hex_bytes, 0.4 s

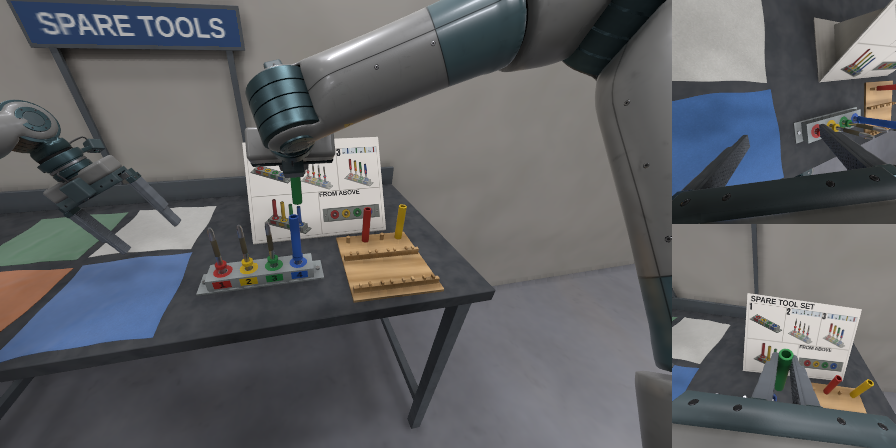R -87 177 511, -13 53 83, 99 0 16, 21. L -427 319 472, 42 91 8, 88 -42 19, 128. Base. Head -11 32. Camera 449, 0 53 85, 100 0 0

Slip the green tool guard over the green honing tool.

7435A27B9800800800E9B8017FB800800800800000800800800800800
